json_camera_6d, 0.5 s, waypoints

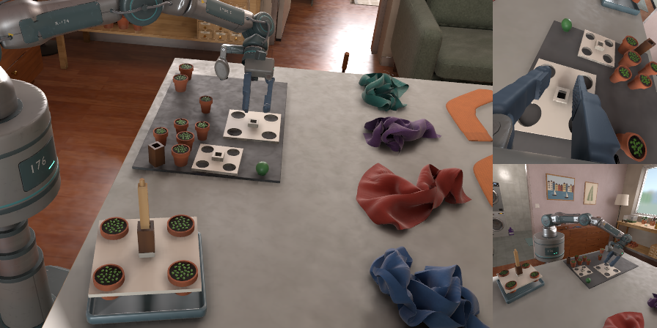R 6 -160 1546, -11 97 -24, -99 -10 5, 41. Base. Camera 1679, 5 -82 -57
{"arm": {"position": [0.006, -0.160, 1.546], "rotation": [-0.022, -0.241, -0.970, -0.994, -0.101, 0.048], "gripper": 0.041}, "base": [0.000, 0.000, 0.000]}

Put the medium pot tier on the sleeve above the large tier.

{"arm": {"position": [0.005, -0.128, 1.565], "rotation": [-0.022, -0.241, -0.970, -0.994, -0.101, 0.048], "gripper": 0.041}, "base": [0.000, 0.000, 0.000]}
